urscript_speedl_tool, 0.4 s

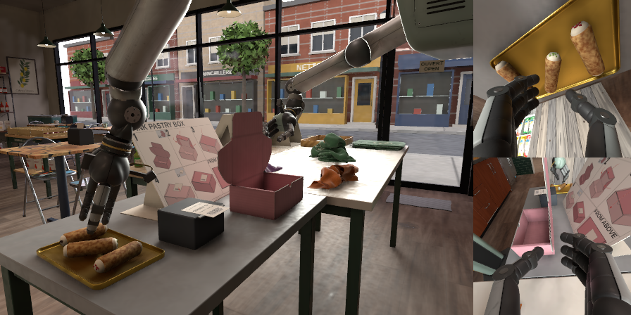R 138 125 1148, -46 50 -74, -85 1 53, 27, tips 0 -23 145, 23 22 146, 0 22 146, -23 22 146. L -299 235 620, -32 94 -11, 33 0 -94, 43, tips 0 31 145, 23 -29 147, 0 -30 147, -23 -29 147. Base. Camera 1115, 0 17 99, 100 1 0

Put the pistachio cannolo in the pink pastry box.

speedl(in_tool([0.000, 0.000, 0.000, 0.00, 0.00, 0.00]), a=5) # right
rq_move(200) # right
set_thumb([0.000, 0.000, 0.000]) # right
set_index([0.000, 0.000, 0.000]) # right
set_middle([0.000, 0.000, 0.000]) # right
set_ring([0.000, 0.000, 0.000]) # right
speedl(in_tool([0.005, -0.001, 0.010, 0.00, 0.00, 0.00]), a=5) # left
rq_move(168) # left
set_thumb([0.000, 0.000, 0.000]) # left
set_index([0.000, 0.000, 0.000]) # left
set_middle([0.000, 0.000, 0.000]) # left
set_ring([0.000, 0.000, 0.000]) # left
set_base([0.000, 0.000, 0.000])
